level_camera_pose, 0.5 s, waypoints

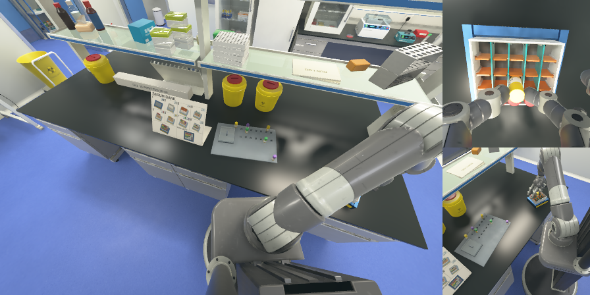R 727 777 291, -2 100 7, -75 -6 66, 16, tips 0 -20 175, 30 94 176, 0 19 177, -30 95 176. Base. Camera 891, 0 83 56, 100 0 0
R682694323498600507425494566016t500500500i500500500m500500500r500500500 B500500500

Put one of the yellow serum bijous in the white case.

R682699323498600507424494565011m500499500
